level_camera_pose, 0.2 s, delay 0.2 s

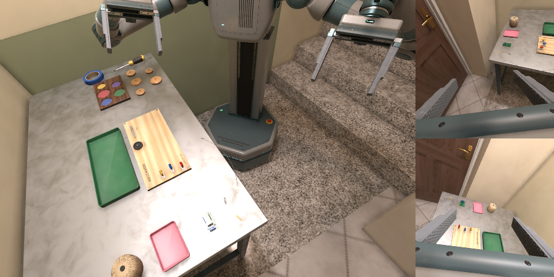R -243 305 574, 12 46 -88, -90 -32 -29, 128. L 321 394 458, -42 64 -64, -82 4 57, 128. Camera 1529, -8 79 60, 99 10 0
R439576394512546412410468471128 L580599364458564436418504557128

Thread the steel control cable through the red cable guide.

L572604361461570440415498553049
